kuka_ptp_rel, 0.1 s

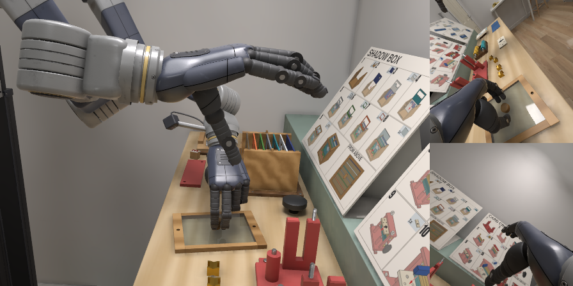R joints -4 34 73 96 48 -87 -75, 528 -404 293, 70 13 -71, 70 12 71, 96, tips 15 -12 123, 21 106 124, 4 106 125, -13 107 122, -28 104 102. L joints -20 38 -35 47 46 -51 -45, 463 -169 34, 0 0 -100, -20 98 0, 34, tips 15 -22 124, 24 -71 125, 6 -71 125, -10 -41 65, -22 -39 60. Torso joints 721. Base. Camera 484 -836 406, -4 95 -31, 100 6 3

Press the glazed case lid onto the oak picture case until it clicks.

L: PTP_REL {A1 -0.18, A2 0.11, A3 0.08, A4 -0.65, A5 0.29, A6 0.39, A7 -0.41}
L: GRIP(33.6)
